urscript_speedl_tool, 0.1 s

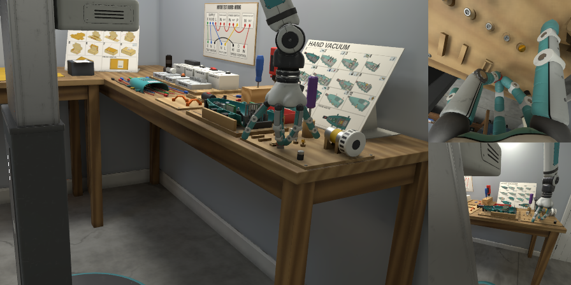R 188 295 1105, 0 100 -1, 10 -1 -100, 4, tips 0 -10 146, 100 -33 140, 7 8 146, -6 8 147, -93 -30 144. Base. Camera 1179, 1 27 96, 100 -4 0

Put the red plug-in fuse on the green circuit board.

speedl(in_tool([0.000, 0.000, -0.020, 0.00, 0.00, 0.00]), a=5)
rq_move(255)
set_thumb([0.000, 0.000, 0.000])
set_index([0.000, 0.000, 0.000])
set_middle([0.000, 0.000, 0.000])
set_ring([0.000, 0.000, 0.000])
set_little([0.000, 0.000, 0.000])
set_base([0.000, 0.000, 0.00])
